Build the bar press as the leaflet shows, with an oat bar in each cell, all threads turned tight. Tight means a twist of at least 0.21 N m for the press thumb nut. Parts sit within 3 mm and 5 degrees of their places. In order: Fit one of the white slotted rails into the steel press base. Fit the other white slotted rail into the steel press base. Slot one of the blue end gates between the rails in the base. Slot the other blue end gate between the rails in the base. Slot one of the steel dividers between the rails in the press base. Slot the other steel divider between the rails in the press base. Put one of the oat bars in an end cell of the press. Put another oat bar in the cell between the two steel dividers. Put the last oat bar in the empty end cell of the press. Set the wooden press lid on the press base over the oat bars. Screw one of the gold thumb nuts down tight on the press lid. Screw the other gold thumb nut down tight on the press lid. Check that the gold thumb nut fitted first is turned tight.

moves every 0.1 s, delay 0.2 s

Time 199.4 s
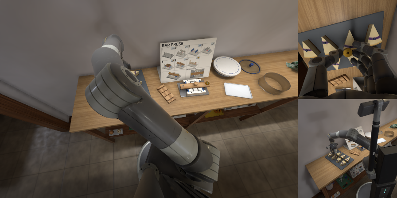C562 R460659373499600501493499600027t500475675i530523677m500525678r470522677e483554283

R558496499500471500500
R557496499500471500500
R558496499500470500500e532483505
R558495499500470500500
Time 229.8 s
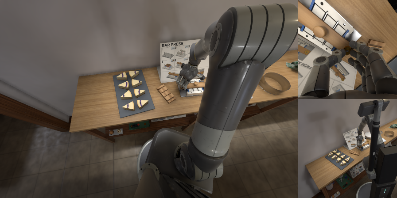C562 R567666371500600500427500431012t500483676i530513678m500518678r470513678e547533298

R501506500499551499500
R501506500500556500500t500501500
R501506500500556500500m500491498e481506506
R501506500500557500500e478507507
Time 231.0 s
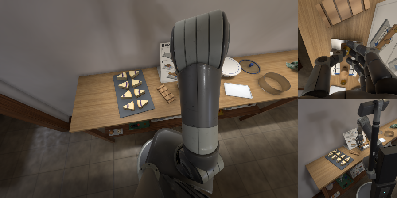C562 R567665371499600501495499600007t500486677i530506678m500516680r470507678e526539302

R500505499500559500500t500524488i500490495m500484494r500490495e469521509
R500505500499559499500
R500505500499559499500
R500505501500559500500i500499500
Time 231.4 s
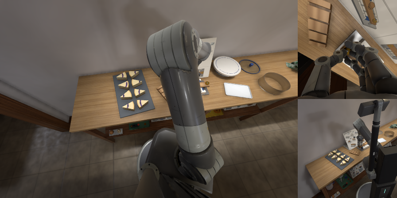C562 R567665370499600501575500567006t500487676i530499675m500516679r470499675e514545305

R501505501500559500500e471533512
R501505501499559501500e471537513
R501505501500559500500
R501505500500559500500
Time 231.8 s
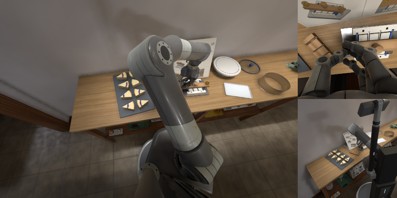C562 R567666370500600501599500485006t500488676i530496673m500517679r470496673e501556308

R501505500500559500500
R501505500500559500500
R501505500500559500500
R501505500501549500500e487537508
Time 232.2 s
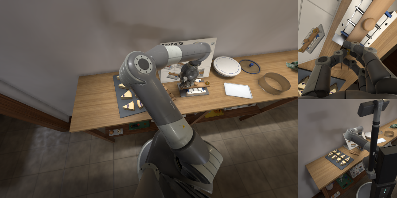C562 R567666370500600500551500414006t500488676i530496673m500517679r470496673e491571312

R501505500501536500500
R501505500500521500500
hold
hold
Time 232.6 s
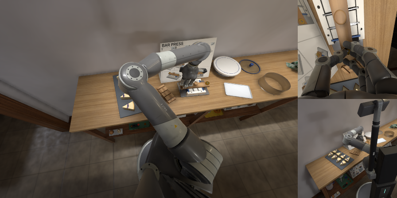C562 R567665370500600500483500402006t500488676i530496673m500517679r470496673e486585315

R501505499501515499500
R501505499501528499500
R501505499500533499500
R501505499500531500500
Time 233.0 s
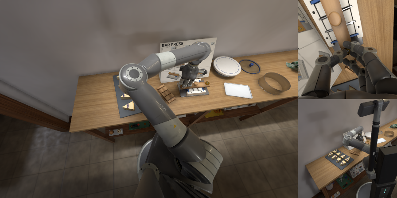C562 R567665371500600500468500405006t500488676i530496673m500517679r470496673e486587316

R500505499501520500500
hold
R499505500500503499500
hold
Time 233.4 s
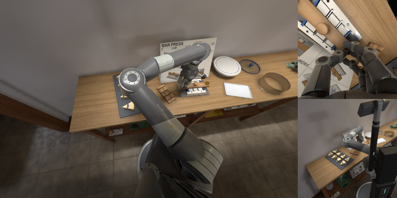C562 R567665370500600500436499423006t500488676i530496673m500518679r470496673e484594317

hold
Rt500521489m500484495
Rt500514493i500506502m500487496r500506502
Rt500500498i500516504m500496498r500516504
Rt500491500i500522504m500501499r500518504
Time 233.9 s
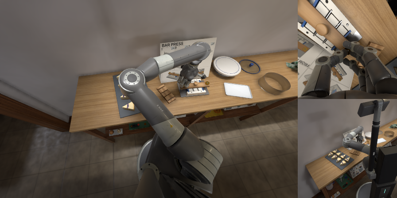C562 R567665371500600499434500425006t500488676i530496673m500518679r470496673e484594317

Rt500489500m500502499r500518503
R500502500t500489501i500511501m500503500r500511502
R501493501501499500500t500489502m500504501
R501483501501494500500t500491501m500504501
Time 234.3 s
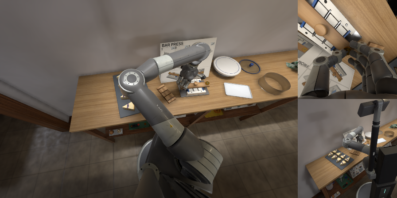C562 R567666370500600499434500425009t500484674i530516678m500517677r470516677e484595317

R506479501500486500500t500498500m500502500
R512481502500478500500t500502500m500500501
R522487503500474500500m500499500
R528492504500473500500
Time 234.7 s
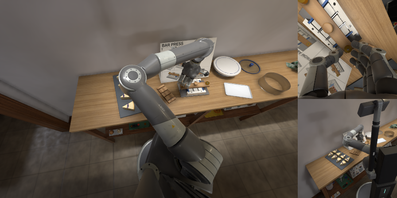C562 R569659370500600500446500416022t500475676i530519678m500521678r470519678e486588316

R534496504500473500500
R536499504501473500500t500501500e531483513
R537500504501473500500
R537500504500473499500
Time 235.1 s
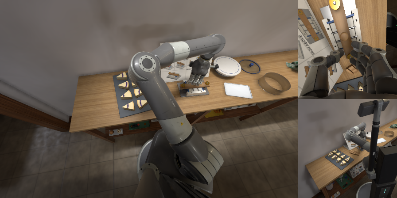C562 R582656372500600500485500401019t500478676i530519678m500520678r470519678e497577320

R538500504500473499500
R538501504501473500500
R538502504501473500500
R536504504501474499500
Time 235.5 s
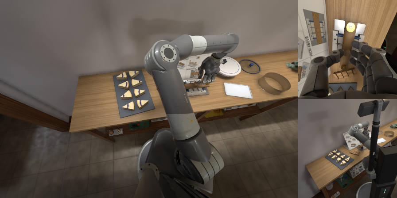C562 R599657374500600499527500404018t500478676i530519678m500520678r470519678e513570325

R528509503501480499500
R520511502500486500500
R510508501500492500500
R503503500
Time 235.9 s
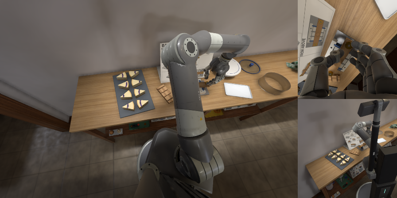C562 R612659375500600500558500418018t500478676i530519678m500520678r470519678e528566328

hold
hold
R500506500
R499512500
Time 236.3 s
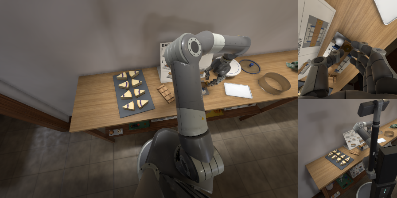C562 R614661376500600500562500421018t500478676i530519678m500520678r470519678e531566329

R499512499500500499500
R500509499
hold
hold
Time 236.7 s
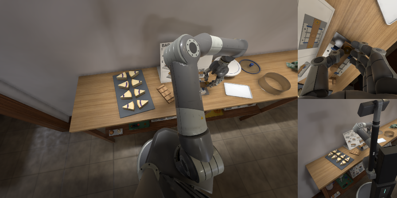C562 R614665375500600500562500421018t500478676i530519678m500520678r470519678e531568330

R500500500
hold
Rt500504500i500497500m500496500r500496500
R500500500500501500500t500505500i500496500m500495500r500495500
Ri500496500r500495500
Rt500505500i500496500m500495500r500495500
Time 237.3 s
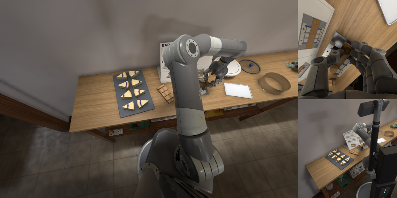C562 R614666375500600500562500421017t500479676i530519678m500519678r470519678e530568330

Rt500505500i500496500m500494500r500495500
R499501501500501500500t500505500i500496500r500495500
Rt500505500i500496500m500493499r500495500
R499503501501501500500t500499500i500496500m500492499r500496500
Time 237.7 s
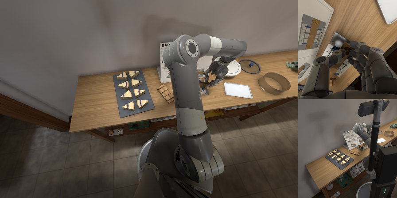C562 R614665375501600500561500421009t500484676i530514678m500516679r470512678e530568330

R499504501501503501500t500499500i500496501e498506503
R499505501500508501500t500502499i500501500m500496498e497510505
R498506502500514500500t500511496i500497498m500493497r500496498
R498506502500518500500t500519491i500494496m500489495r500492496
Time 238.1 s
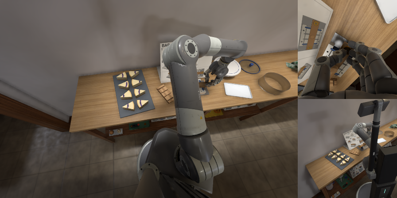C562 R614665375501600501558500419006t500485676i530510678m500514680r470507678e530569331

R498506501500518501500t500523489i500491496m500485495r500490495
R499506500500512501500
Rm500484494
R498506499
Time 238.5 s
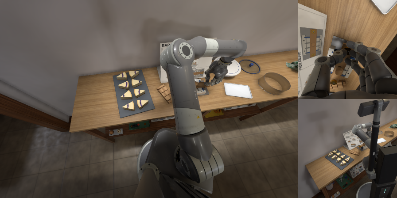C562 R614666376501600500538500407006t500488676i530504675m500517679r470501675e528573333

hold
R498506498501503501500
R498506498501513501500
R498506499500521501500
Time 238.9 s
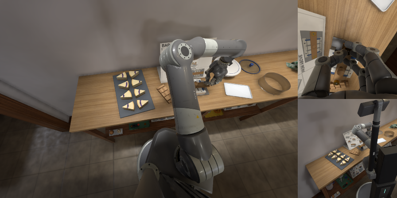C562 R614666376501600500535499406006t500489675i530501674m500518679r470497673e527574333

R498506499500516501500
hold
hold
R498506499500502501500m500484495r500501500
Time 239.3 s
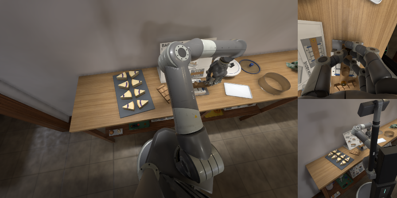C562 R614666376502600500516500401006t500489675i530501674m500518679r470497673e526577334

Rt500511493i500507501m500490496r500508502
Rt500494498i500518503m500502498r500521504
Rt500485500i500518503m500509499r500529504
Rt500482501i500519503m500512500r500523503
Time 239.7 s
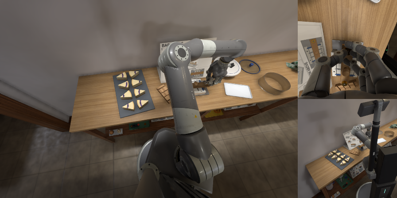C562 R614666376501600500515500401006t500489675i530502674m500518679r470499673e526577334

R499501500t500479503i500514502m500514502r500514502
R500491500t500481502m500506501r500506501
R500478499501500500500t500493501m500501500
R499468498507500497500t500501500m500499500
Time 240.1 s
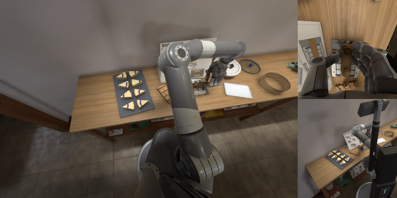C562 R614667375501600500513500401031t500474675i530524678m500528678r470526678e526577334

R499464498514500493500e474478480
R498464497520500490500m500499500e465480475
R498468497523500488500
R499472497523500488500
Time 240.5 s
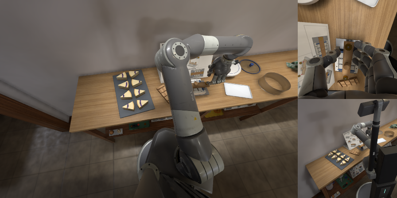C562 R614654375506599511514510401038t500468676i530528678m500529678r470528678e520570328

R499475497523500488500
R499478498523500488500
R499481498521500489500e473500482
R499486498516501491500e480504489
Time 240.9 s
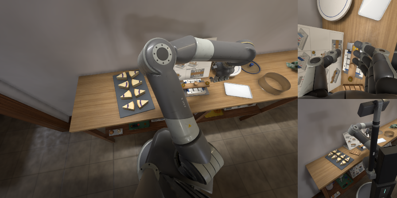C562 R613641375522587544519541411037t500469676i530528678m500529678r470528678e506562316

R500491499511501494500e487504494
R500494499508500496500
R500495500507500496500
R500497500
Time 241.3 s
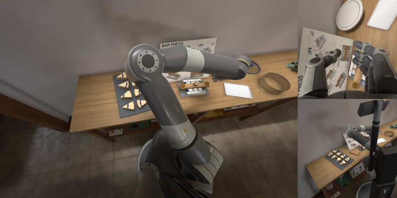C562 R614634375533570564525559423036t500469676i530528678m500529678r470528678e497562310

R500499500
hold
hold
hold
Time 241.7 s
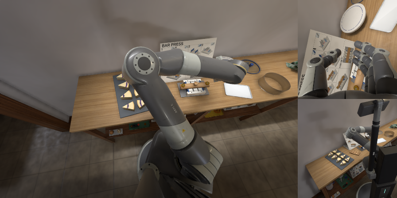C562 R614633375535564568527562427036t500469676i530528678m500529678r470528678e495564309

hold
hold
hold
hold
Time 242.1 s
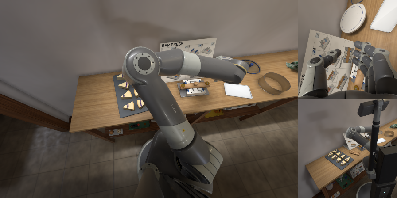C562 R613633375535564568527563427036t500469676i530528678m500529678r470528678e495564309

hold
hold
hold
hold
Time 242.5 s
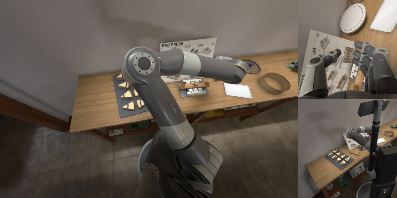C562 R613633375535564568527562427036t500469676i530528678m500529678r470528678e495564310

done
